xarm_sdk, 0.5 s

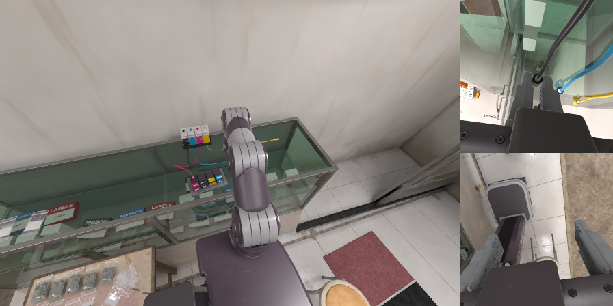R 275 -308 280, 0 0 -100, 0 -100 0, 94. L 270 589 18, 71 -4 -71, 5 100 0, 13. Base. Head 74 51. Camera -40 72 790, 17 61 -78, 96 -28 0
right.set_servo_cartesian([274.6, -308.0, 280.4, -179.9, 0.0, 0.0])
right.set_gripper_position(850)
left.set_servo_cartesian([269.8, 588.7, 18.4, 179.8, 45.1, 176.8])
left.set_gripper_position(118)
base.move(0.0, 0.0, 0.0)
head.move(74.0, 51.0)

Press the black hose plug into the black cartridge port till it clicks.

right.set_servo_cartesian([275.6, -305.3, 281.0, -180.0, 0.0, 0.0])
left.set_servo_cartesian([265.2, 592.7, 36.8, 178.7, 41.2, 175.3])
left.set_gripper_position(0)
